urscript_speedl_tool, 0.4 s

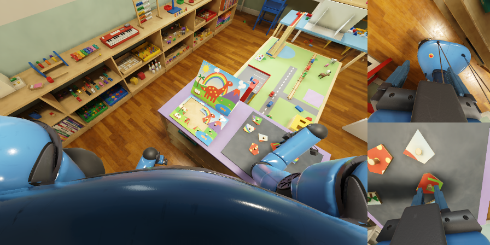R 604 742 221, -1 100 0, 73 1 68, 28. L -169 854 141, 0 100 0, 99 0 -11, 94. Base. Camera 1580, 0 89 46, 100 0 0

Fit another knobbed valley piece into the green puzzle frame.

speedl(in_tool([-0.006, 0.005, 0.000, -0.01, 0.00, -0.02]), a=5) # right
rq_move(178) # right
speedl(in_tool([0.000, 0.000, 0.000, 0.00, 0.00, 0.00]), a=5) # left
rq_move(0) # left
set_base([0.000, 0.000, 0.000])
